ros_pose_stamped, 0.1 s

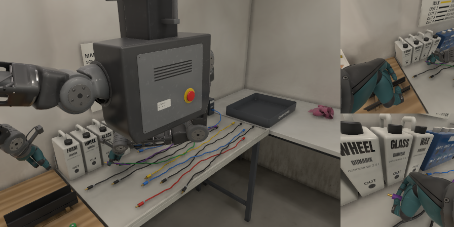R 441 -26 46, 23 39 -89, 68 -72 -14, 2, tips 18 34 107, 18 56 109, 7 44 63, -10 42 56. L 300 286 256, -20 -41 -89, -98 10 17, 10, tips 17 -29 106, 18 -65 108, 7 -44 74, -10 -40 66. Base. Camera -588 479 789, 68 -62 -39, -69 -73 -3
right_pose: {position: {x: 0.4406, y: -0.0264, z: 0.0463}, orientation: {x: -0.910, y: -0.346, z: -0.179, w: 0.144}}
right_gripper: {position: 0.0017}
right_thumb: {thumb_x: 0.0180, thumb_y: 0.0335, thumb_z: 0.1066}
right_index: {index_x: 0.0184, index_y: 0.0560, index_z: 0.1089}
right_middle: {middle_x: 0.0067, middle_y: 0.0444, middle_z: 0.0629}
right_ring: {ring_x: -0.0099, ring_y: 0.0422, ring_z: 0.0560}
left_pose: {position: {x: 0.2998, y: 0.2855, z: 0.2562}, orientation: {x: 0.665, y: -0.710, z: 0.083, w: 0.218}}
left_gripper: {position: 0.0100}
left_thumb: {thumb_x: 0.0172, thumb_y: -0.0293, thumb_z: 0.1064}
left_index: {index_x: 0.0180, index_y: -0.0650, index_z: 0.1081}
left_middle: {middle_x: 0.0066, middle_y: -0.0438, middle_z: 0.0738}
left_ring: {ring_x: -0.0101, ring_y: -0.0400, ring_z: 0.0656}
base: {forward: 0.0000, left: 0.0000, turn_left: 0.000}

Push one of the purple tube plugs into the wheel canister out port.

right_pose: {position: {x: 0.4416, y: -0.0151, z: 0.0498}, orientation: {x: -0.935, y: -0.264, z: -0.184, w: 0.148}}
right_gripper: {position: 0.0000}
right_thumb: {thumb_x: 0.0190, thumb_y: 0.0450, thumb_z: 0.0996}
right_index: {index_x: 0.0214, index_y: 0.0419, index_z: 0.1007}
right_middle: {middle_x: 0.0068, middle_y: 0.0445, middle_z: 0.0630}
right_ring: {ring_x: -0.0099, ring_y: 0.0426, ring_z: 0.0556}
left_pose: {position: {x: 0.3001, y: 0.2856, z: 0.2562}, orientation: {x: 0.665, y: -0.710, z: 0.083, w: 0.218}}
left_gripper: {position: 0.0099}
left_thumb: {thumb_x: 0.0173, thumb_y: -0.0293, thumb_z: 0.1064}
left_middle: {middle_x: 0.0066, middle_y: -0.0438, middle_z: 0.0739}
left_ring: {ring_x: -0.0101, ring_y: -0.0400, ring_z: 0.0657}
base: {forward: 0.0000, left: -0.0002, turn_left: 0.000}
